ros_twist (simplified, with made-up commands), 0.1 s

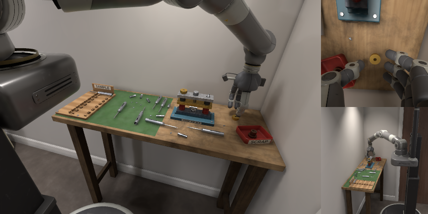R 499 -601 882, -1 2 -100, 100 -10 -1, 45, tips 0 -35 176, 30 33 178, 0 33 178, -30 33 178. Base. Camera -189 -354 1254, 85 14 -51, 18 -98 2

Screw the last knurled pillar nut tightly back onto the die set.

twist: {linear: {x: 0.004, y: -0.001, z: -0.020}, angular: {x: 0.00, y: 0.00, z: 0.00}}
gripper: {position: 0.046}
thumb: {thumb_x: 0.000, thumb_y: 0.000, thumb_z: 0.000}
index: {index_x: 0.000, index_y: 0.000, index_z: 0.000}
middle: {middle_x: 0.000, middle_y: 0.000, middle_z: 0.000}
ring: {ring_x: 0.000, ring_y: 0.000, ring_z: 0.000}
cmd_vel: {linear: {x: 0.000, y: 0.000}, angular: {z: 0.00}}
